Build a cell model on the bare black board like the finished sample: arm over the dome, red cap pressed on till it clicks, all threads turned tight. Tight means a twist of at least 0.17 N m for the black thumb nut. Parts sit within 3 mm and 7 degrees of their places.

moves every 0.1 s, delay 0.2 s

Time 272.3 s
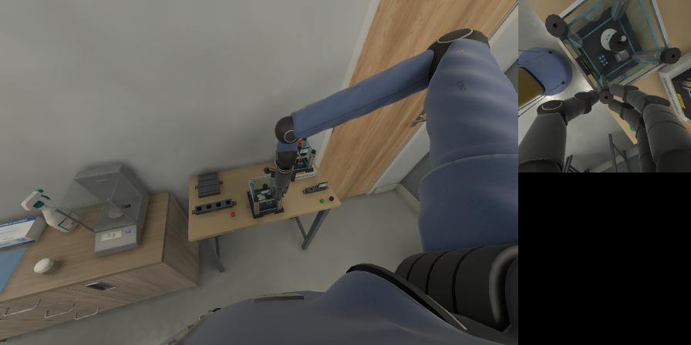C548 R523670375502600507550493586013t500482675i515517677m485517677e615533374 E486548

R498498500500549500500
R498498500500550500500e502507500
R498498501501550500500
R499498501501551500500e504505499
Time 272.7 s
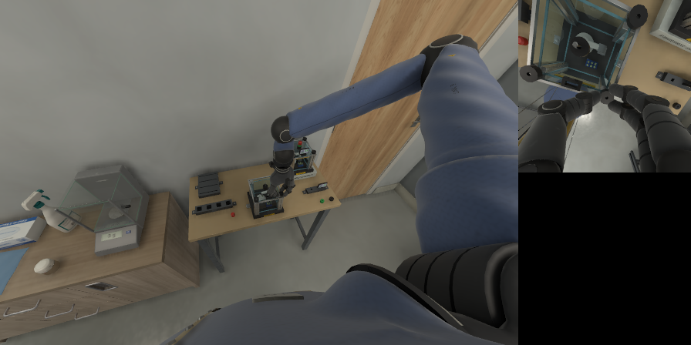C548 R523671375505600503594494534011t500483675i515516677m485517677e613536375 E486548

R499498501500551500500
R499498500500551500500
R500498500500552500500e512509495
R500498500501551501500
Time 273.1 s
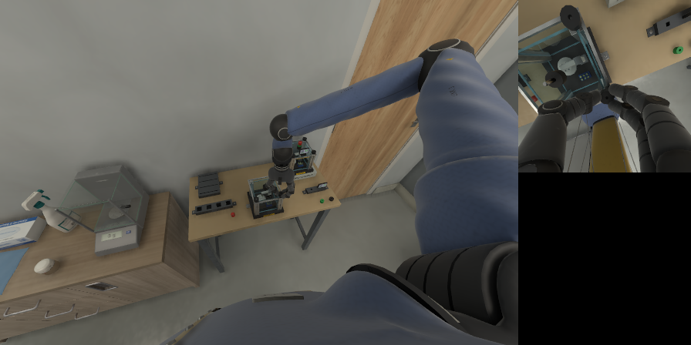C548 R523671376505600499592494461011t500483675i515517677m485517678e615539375 E486548

R500498500501550500500e510502495
R500498499500549500500e509499495
R500498499500550500500
R500498499500550501500e517509491
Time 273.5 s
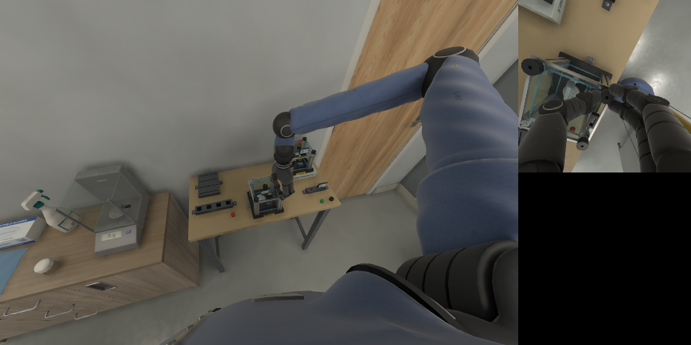C548 R523671376503600496541495409011t500483675i515517677m485517678e618540373 E486548

R500498499500550501500
R500498498501550500500e516508492
R500498498501551500500
R499498498500550500500e515508492
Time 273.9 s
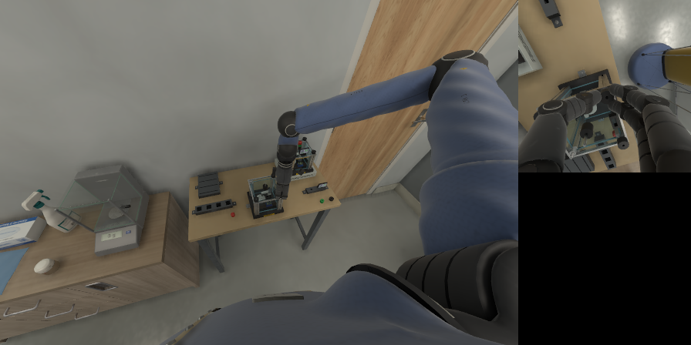C548 R524671376498600495469495405011t500483675i515517677m485517678e624543370 E486548

R499498498500550501500
R499498498500549501500e512508492
R499498497500548500500
R499498497500548500500e508506495
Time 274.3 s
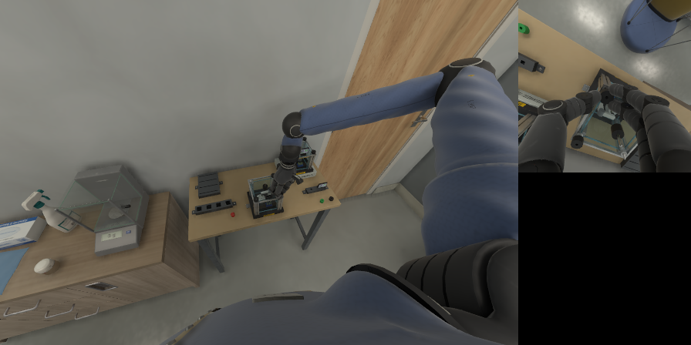C548 R524671376494600498413494450011t500483675i515516677m485516677e628546367 E486548

R498498498501548500500
R498498497501548500500
R498498497500547501500e503505498
R498498498500546501500t500523489i500484493m500481492
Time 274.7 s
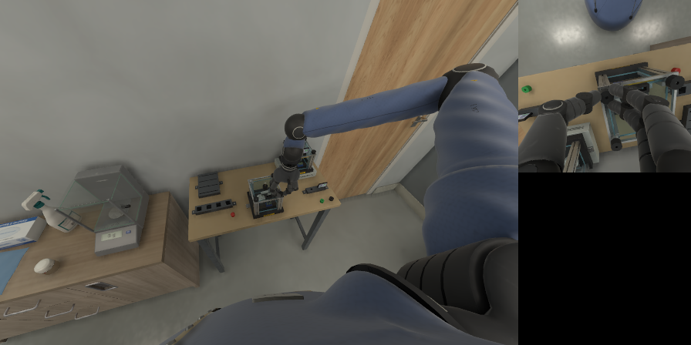C548 R524671375494600502402494519011t500482675i515516677m485516677e630549366 E486548

R498498498500547500500e498503502
R498498498500536500500
R498498499501518500500
R499498499
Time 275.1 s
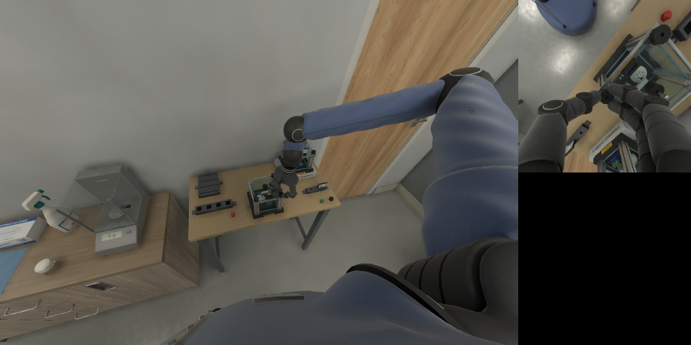C548 R524671375496600505435493575011t500483675i515516677m485516678e628550367 E486548

hold
R499498499500499500500
Rt500511495i500492497m500490496
R499497499t500499500i500499500m500499500
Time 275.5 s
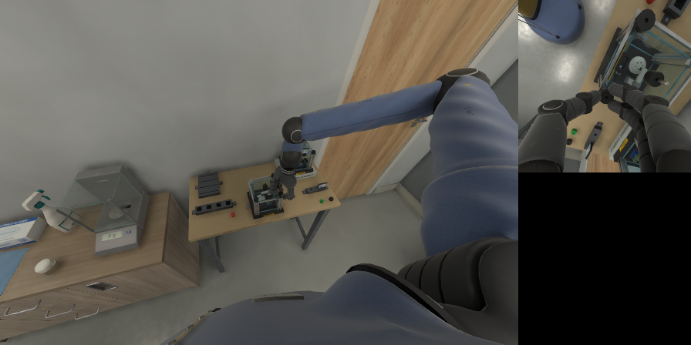C548 R524671375496600506442493581011t500483675i515516677m485516678e628550367 E486548

R499496499500490500500t500499500i500501500m500501500
R499496500500472500500t500498500i500503500m500503500e506496496
R499496500500459500500t500498500i500504500m500504500e506494496
R499497500500454500500t500496500i500505500m500506500e504496497
